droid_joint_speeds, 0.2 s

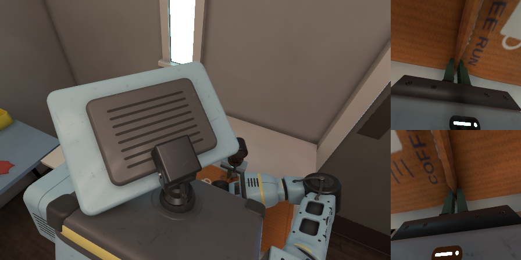R joints 109 19 -115 124 -111 71 109, 309 -56 16, 0 0 -100, 0 -100 0, 7. L joints 103 -5 -102 57 87 -74 -117, 537 -60 16, 0 -2 -100, 0 100 -2, 9. Torso joints 425. Base. Camera -76 -96 887, 67 26 -70, 41 -91 5

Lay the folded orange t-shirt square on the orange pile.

[0.04, 0.00, 0.05, 0.05, 0.05, 0.04, 0.03, 0.94, 0.04, 0.03, 0.02, 0.07, 0.01, -0.03, 0.03, 0.94, 0.000, 0.000, 0.000, 0.00]
